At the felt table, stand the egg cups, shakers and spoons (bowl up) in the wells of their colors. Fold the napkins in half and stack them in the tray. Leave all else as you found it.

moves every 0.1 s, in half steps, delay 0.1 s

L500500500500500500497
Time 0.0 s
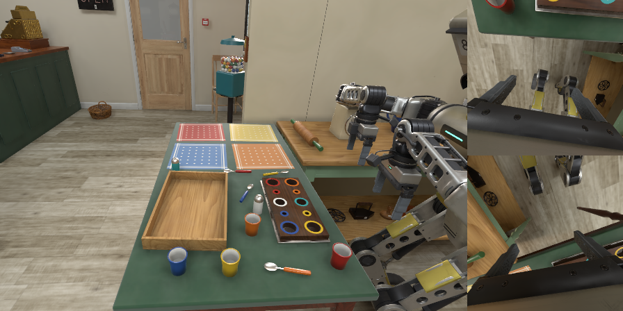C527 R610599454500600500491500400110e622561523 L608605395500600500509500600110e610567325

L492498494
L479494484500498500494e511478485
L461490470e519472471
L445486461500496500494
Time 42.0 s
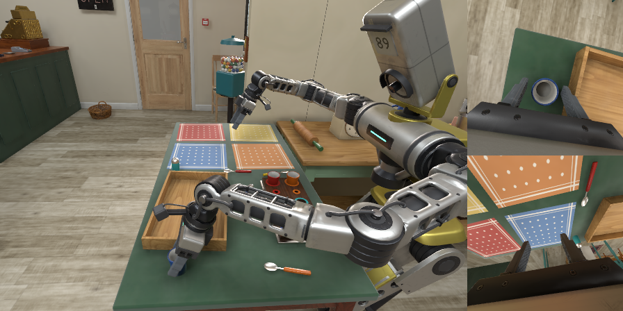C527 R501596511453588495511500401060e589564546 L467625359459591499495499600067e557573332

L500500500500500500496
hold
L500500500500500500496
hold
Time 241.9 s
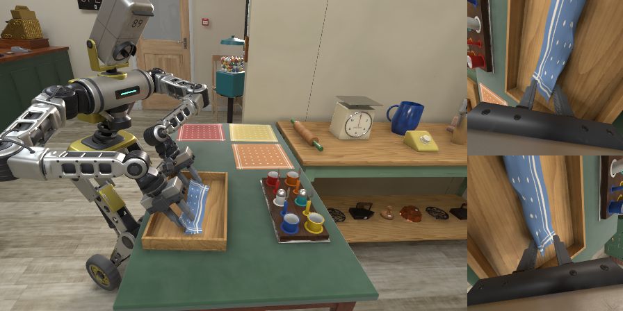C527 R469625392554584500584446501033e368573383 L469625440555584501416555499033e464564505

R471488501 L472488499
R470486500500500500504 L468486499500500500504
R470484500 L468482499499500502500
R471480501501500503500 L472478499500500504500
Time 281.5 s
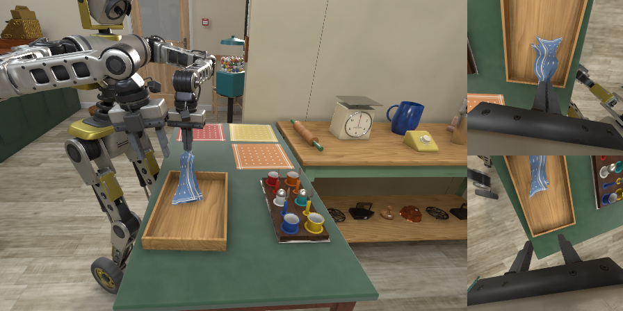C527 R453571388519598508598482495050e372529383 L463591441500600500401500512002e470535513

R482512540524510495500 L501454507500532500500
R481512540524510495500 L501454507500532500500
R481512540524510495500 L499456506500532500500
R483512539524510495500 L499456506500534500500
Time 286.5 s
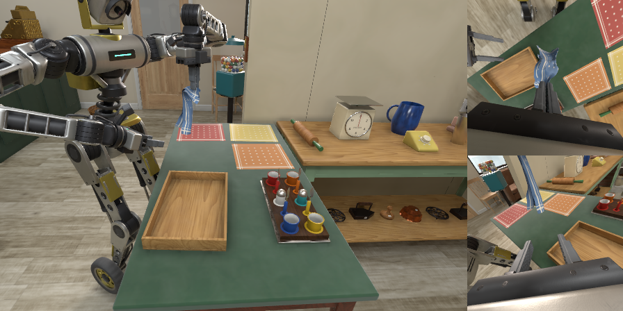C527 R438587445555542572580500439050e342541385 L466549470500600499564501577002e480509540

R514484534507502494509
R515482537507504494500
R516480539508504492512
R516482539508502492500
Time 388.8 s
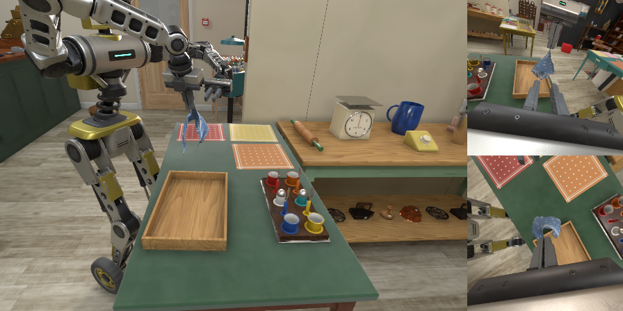C527 R464561457510594532596499473002e397485409 L477565497474528407404499527022e459533610

R499498497497500503500
L500500500497500501500
R500500500
hold
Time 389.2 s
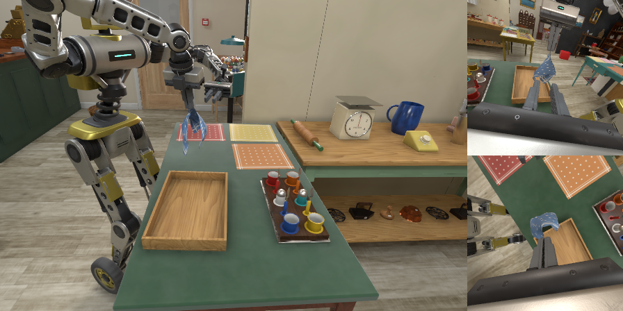C527 R464560456508595530596500473002e398485410 L476566497474521406404500527022e459536611

hold
hold
hold
hold
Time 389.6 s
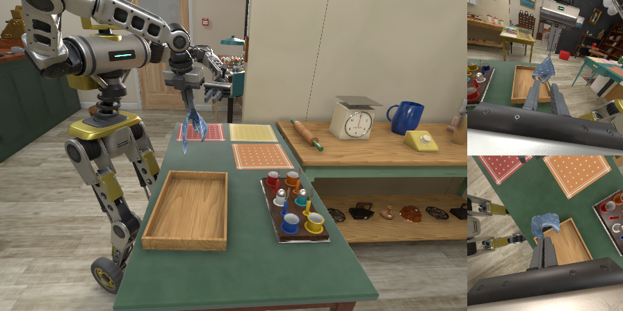C527 R464560456508595530596500473002e398485410 L477566497474521406404500527022e459536611

hold
hold
hold
hold
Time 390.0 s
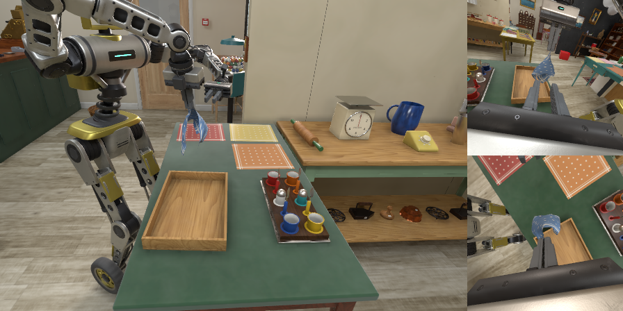C527 R464560456508595530596500473002e398485410 L476566497474521406404500527022e459536611

hold
hold
hold
hold
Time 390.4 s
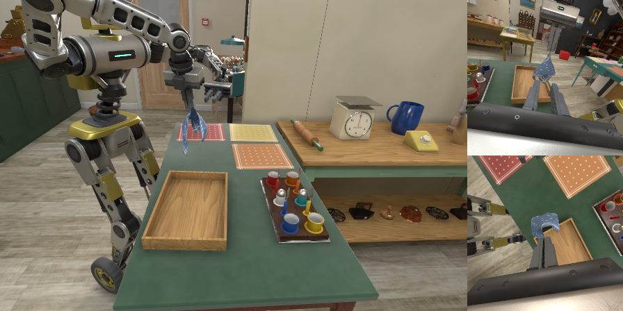C527 R464560456508595530596500473002e398485410 L476566497474521406404500527022e459536611

hold
hold
hold
hold
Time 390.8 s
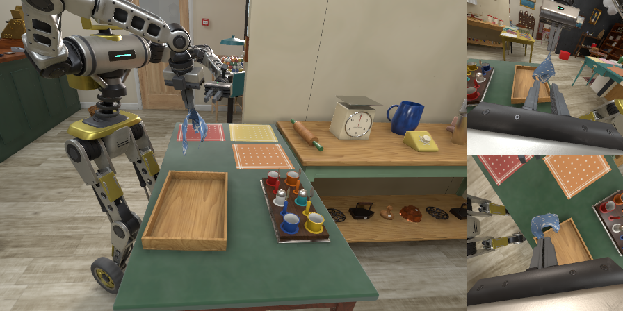C527 R464560456508595530596500473002e398485410 L476566497474521406404500527022e459536611

hold
hold
hold
hold
hold
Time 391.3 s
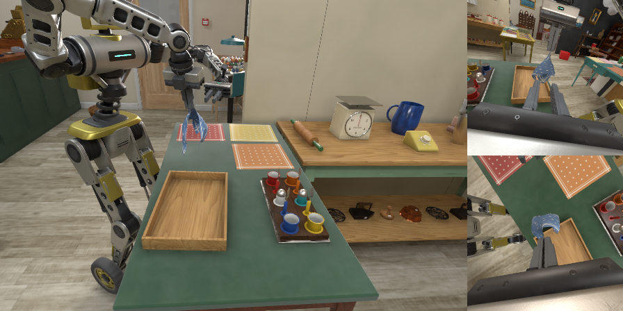C527 R464560456508595530596500473002e398485410 L476566497474521406404500527022e459536611

hold
hold
hold
hold
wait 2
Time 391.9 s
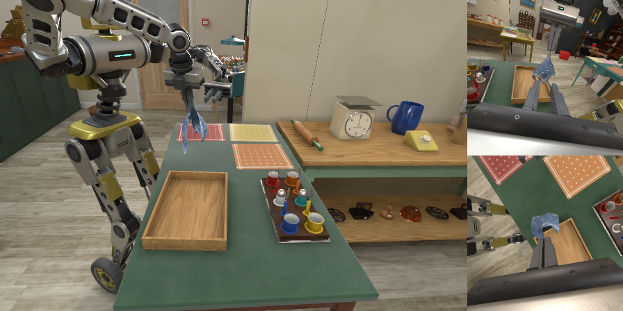C527 R464560456508595530596500473002e398485410 L476566497474521406404500527022e459536611

hold
hold
hold
hold
hold
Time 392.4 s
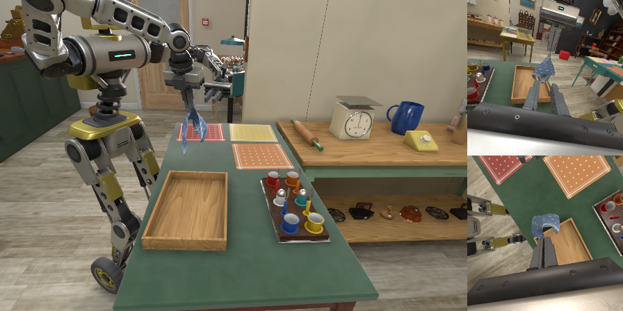C527 R464560456508595530596500473002e398485410 L476566497474521406404500527022e459536611

hold
hold
hold
hold
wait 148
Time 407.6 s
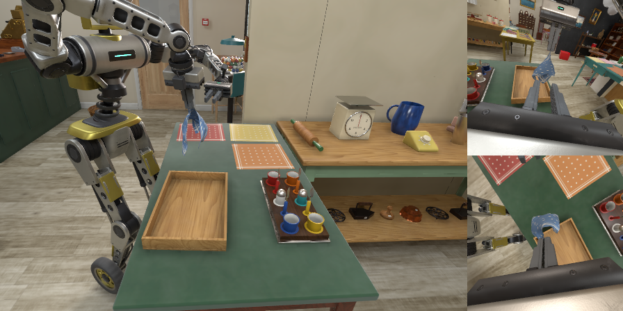C527 R464560456508595530596500473002e398485410 L476566497474521406404500527022e459536611

hold
hold
hold
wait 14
R500500500500494500500 L497502497
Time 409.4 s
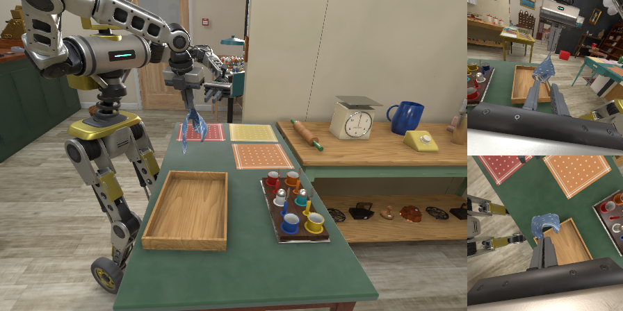C527 R464560456508595530596500473002e398485410 L476566497474521406404500527022e459536611

R498498499500486500500 L493504495498500499500
R498498499500480500500 L489506491
R500498500500476500500 L485506489497498501500
R500496500500472500500 L483508488497498501500
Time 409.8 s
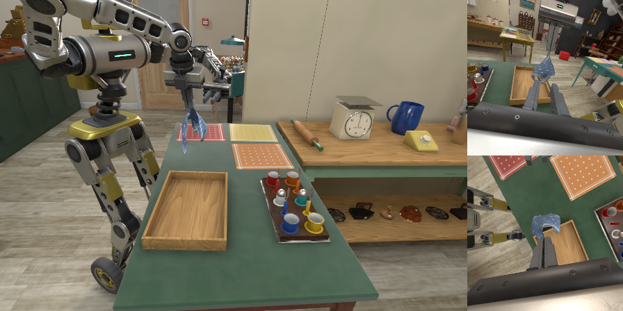C527 R464560456505595530599500484002e399486409 L475567495474520406404500527022e459537610

R498496499500470500500 L483508488497500501503
R499498497500470500500 L484508487497500501500
R499498497502472501500 L484508487
R498496499500472500500 L483508488498498499500
